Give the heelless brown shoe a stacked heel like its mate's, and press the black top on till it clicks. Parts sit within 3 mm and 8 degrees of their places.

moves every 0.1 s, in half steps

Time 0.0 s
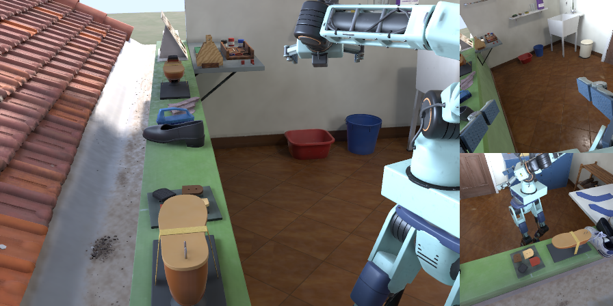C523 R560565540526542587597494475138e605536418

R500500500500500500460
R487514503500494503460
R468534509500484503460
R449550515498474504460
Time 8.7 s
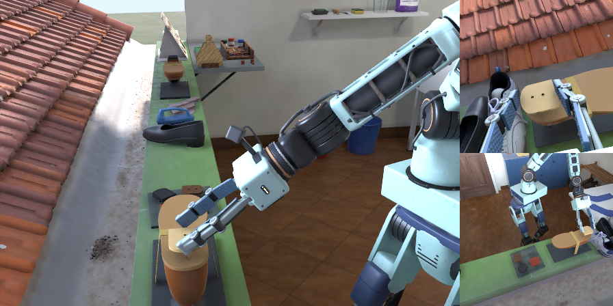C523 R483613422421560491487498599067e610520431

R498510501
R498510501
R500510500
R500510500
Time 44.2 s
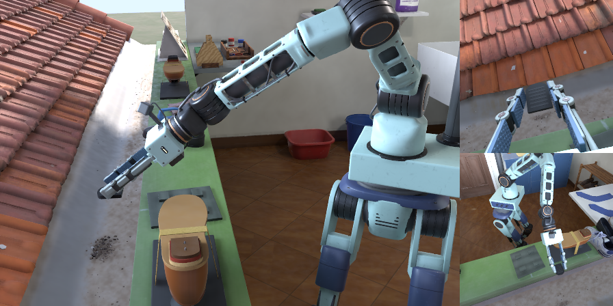C523 R436620480422561489485500599044e565532474

R501478433500460500500
R507480434498462501500
R511480436497462500500
R516482436499460498500
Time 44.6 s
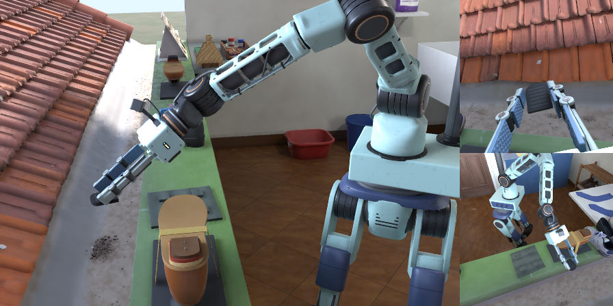C523 R437615466428561466458500591044e563530477

R520482441500460500500
R524484442500462500500
R529484441500462500500
R533484446500462500500
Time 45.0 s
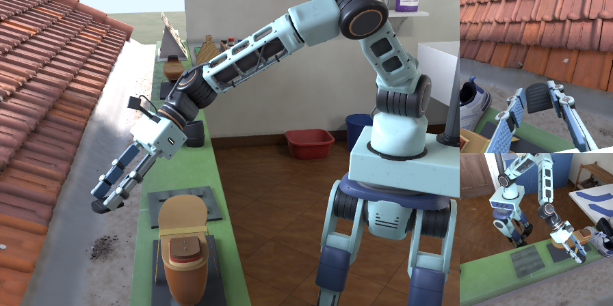C523 R442612453441561447433500574044e562529481

R538484449497462500500
R542486451499460498500
R545488454500460500500
R548490454500460500500
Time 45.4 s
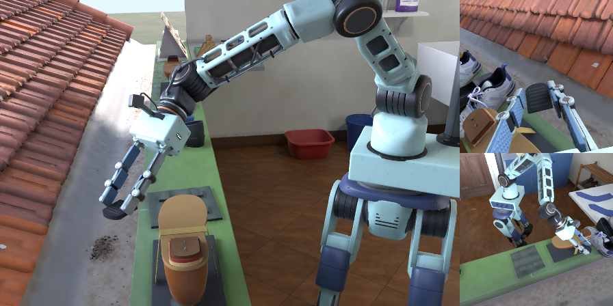C523 R451609442459561432414500552044e560528483

R550490457498462501500
R554494462500462500500
R557494462500460500500
R558496463499460498500
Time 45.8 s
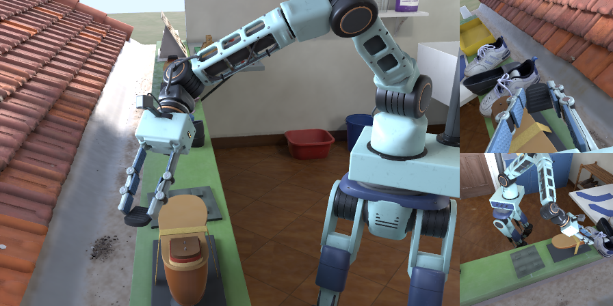C523 R463607433480561423403499525044e558529484

R559498468499462498500
R557504472500462500500
R560512472500460500500e487522490
R551522477499468498500
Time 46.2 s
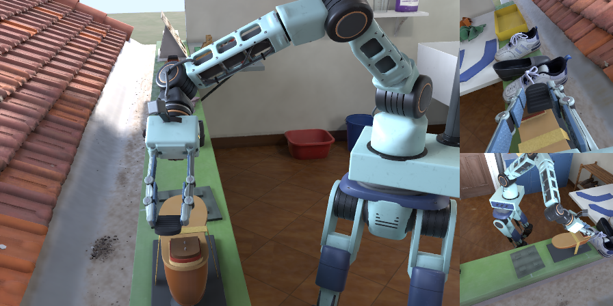C523 R476608427503561421400500496044e555532483

R534526487499480498500
R516522494500490500500
R504512499500496500500
hold
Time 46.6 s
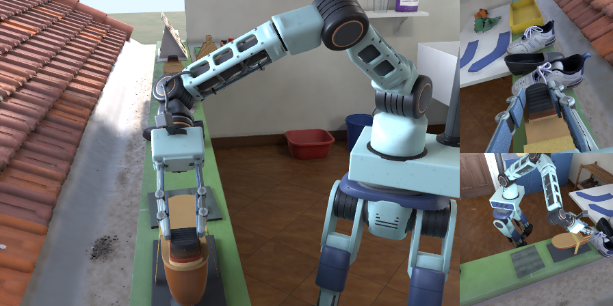C523 R481612425511561421401500486044e554535482

hold
hold
hold
hold
R502504499
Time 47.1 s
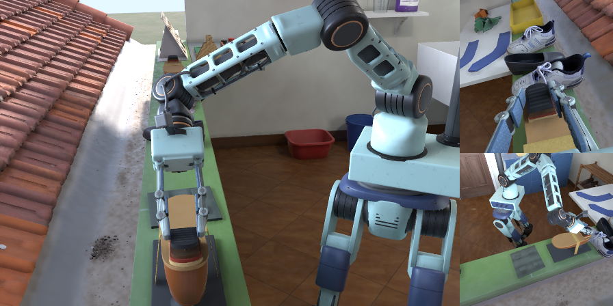C523 R481612425511561421401500486045e554535482

R500508497
R500512497
R500512500
R500510500
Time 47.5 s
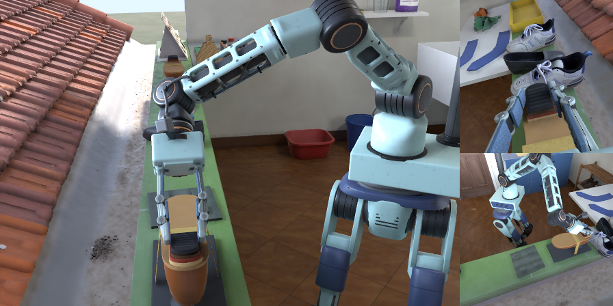C523 R481615424511561421401500486045e553535482

R500510500
R499512498
R500516500
R499520498
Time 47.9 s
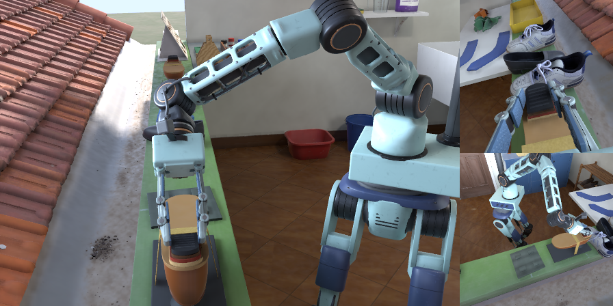C523 R481615424511560420401500486045e553536482

R499524498
R499528498
R499532498
R499536498
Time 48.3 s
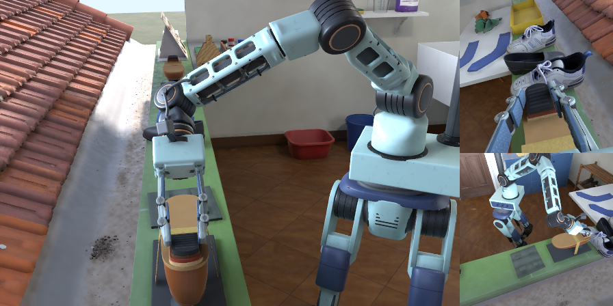C523 R481615425511558420401500486045e552537482

R497504497500500500500
R497504497504500499500
hold
hold
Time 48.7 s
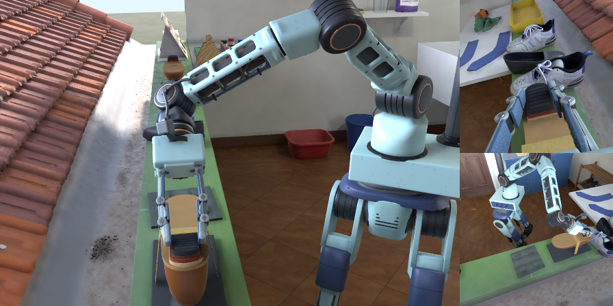C523 R481615425511559420401500486045e552536482

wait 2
R499500498503502500500
R499496498
R497494500
hold
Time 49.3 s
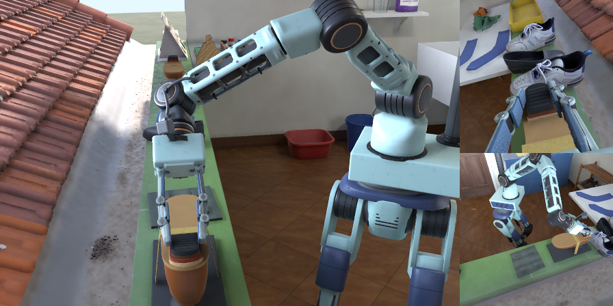C523 R481615424511561421401500486045e553536482

hold
R500500500500500500500
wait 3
R500500500500500500513
hold
hold
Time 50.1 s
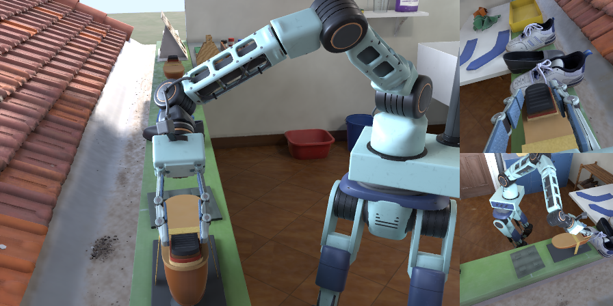C523 R481615424511561421401500486058e553535482

hold
R500490503
R498466504
R496442514500500500531
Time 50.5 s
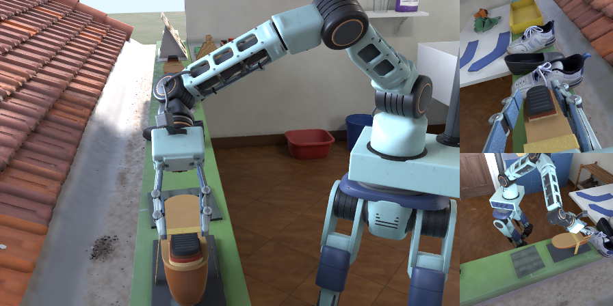C523 R481610425511561421401500486059e554534483

R495426528
R493424548
R492430567
R490444574
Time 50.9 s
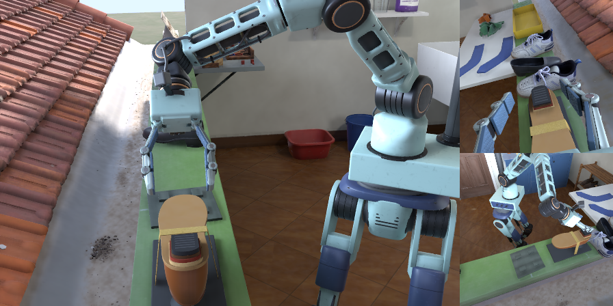C523 R479595437510561421401499486089e556527489

R490458562
R494474539
R499488517
hold
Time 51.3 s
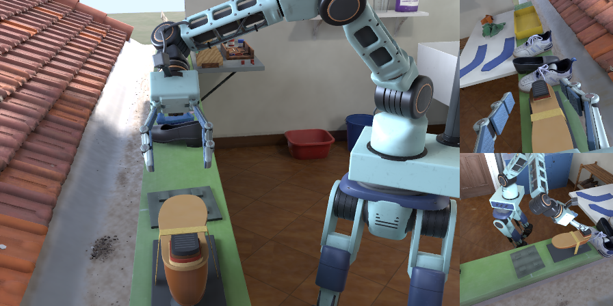C523 R478590444511561421401500486089e555524493

hold
hold
hold
hold
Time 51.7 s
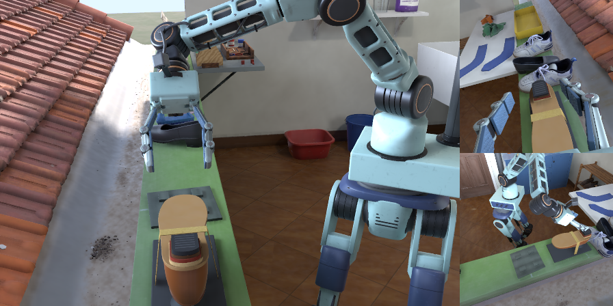C523 R478590444511561421401500486090e555524493

hold
hold
hold
hold
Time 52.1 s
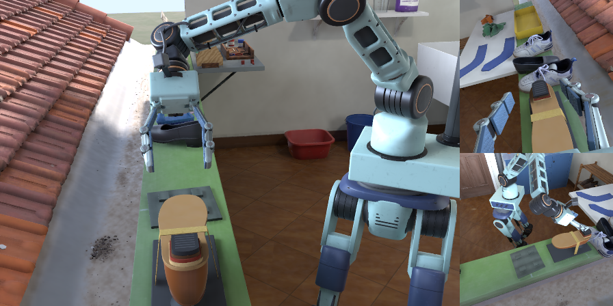C523 R478590444511561421401500486089e555524493

done
